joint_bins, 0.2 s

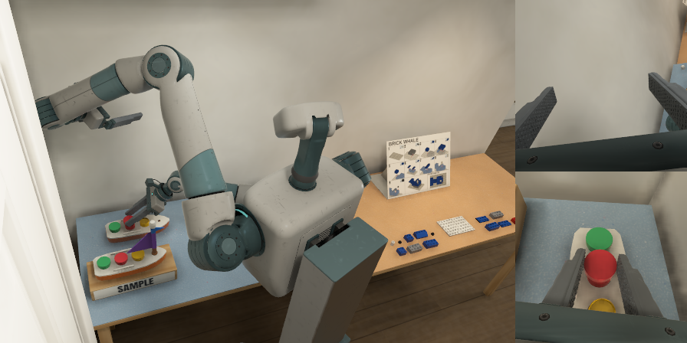R joints 40 1 -48 68 -133 51 -25, 708 171 91, 34 65 -68, 89 -46 0, 44. L joints 135 -13 136 99 101 110 -157, 668 162 640, 31 -91 -27, -90 -18 -41, 128. Torso joints 864. Camera -400 641 1317, 54 -56 -63, -65 -75 11

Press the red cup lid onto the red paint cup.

128 128 128 128 128 128 128 66 128 128 128 128 128 128 128 255 128
